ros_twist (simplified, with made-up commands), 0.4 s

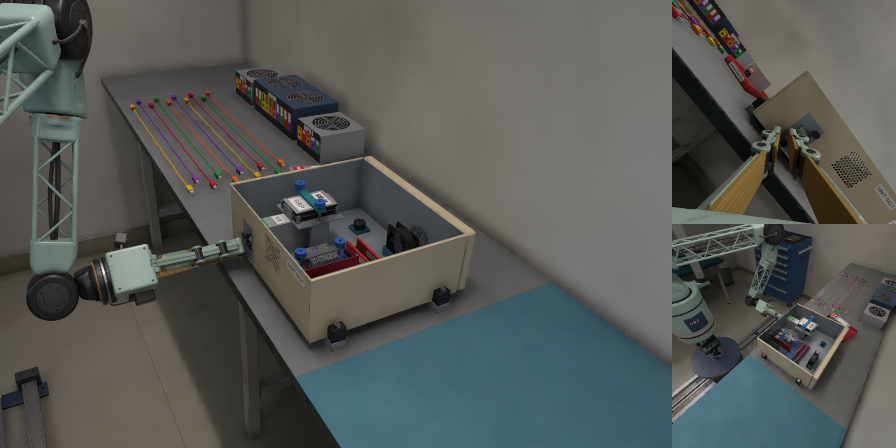R 602 394 842, 100 -1 0, 0 -71 71, 15. Base. Camera 282 -554 1512, 44 73 -52, 87 -49 5

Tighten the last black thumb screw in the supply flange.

twist: {linear: {x: 0.000, y: -0.016, z: 0.005}, angular: {x: 1.46, y: 0.01, z: 0.00}}
gripper: {position: 0.009}
cmd_vel: {linear: {x: 0.000, y: 0.000}, angular: {z: 0.000}}
